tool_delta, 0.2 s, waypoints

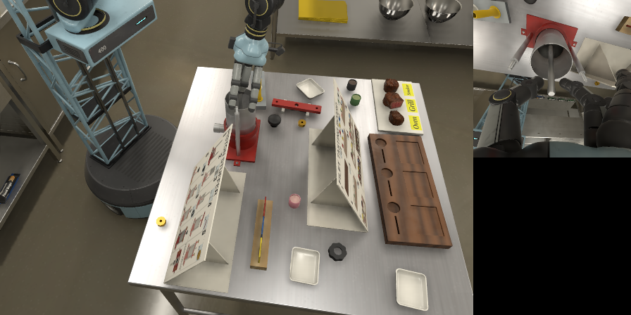R -7 732 826, -25 97 -4, 3 -4 -100, 29, tips 0 -28 175, 30 117 162, 0 24 178, -30 118 163. Base. Camera 1024, -2 81 59, 100 2 0

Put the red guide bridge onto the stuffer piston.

R500500498500500500499t500501500i500506495m500500500r500506495 B500500500
